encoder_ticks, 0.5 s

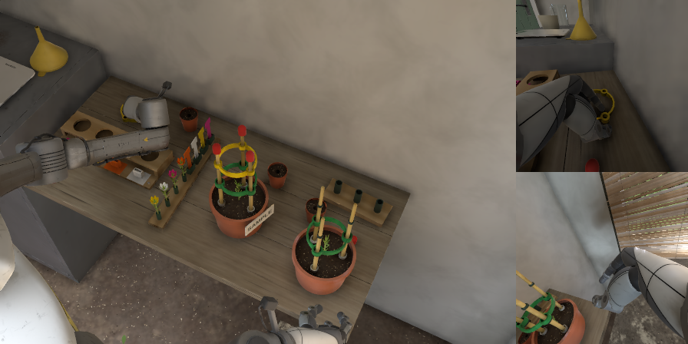R joints 3 53 -43 142 -21 -90 144, 509 -331 993, 72 33 -61, 39 -92 -3, 16, tips 15 28 134, 16 73 136, 7 47 80, -11 44 71. L joints 35 32 -38 46 1 -71 153, 727 529 776, 52 21 -83, 38 -93 0, 18, tips 15 -26 134, 17 -74 136, 7 -47 80, -11 -44 71. Torso joints 783. Base. Camera 92 -529 2041, 44 41 -80, 69 -73 0
2085,2652,1564,3661,1807,1027,3687,16,15,28,134,16,73,136,7,47,80,-11,44,71,2447,2410,1610,2576,2059,1235,3785,18,15,-26,134,17,-74,136,7,-47,80,-11,-44,71,783,0,0,2048

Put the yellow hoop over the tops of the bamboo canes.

2089,2650,1562,3660,1809,1024,3685,15,15,29,134,16,73,136,7,47,80,-11,44,71,2458,2401,1604,2543,2061,1254,3787,9,15,-32,134,17,-64,136,7,-47,79,-11,-44,71,783,0,0,2048
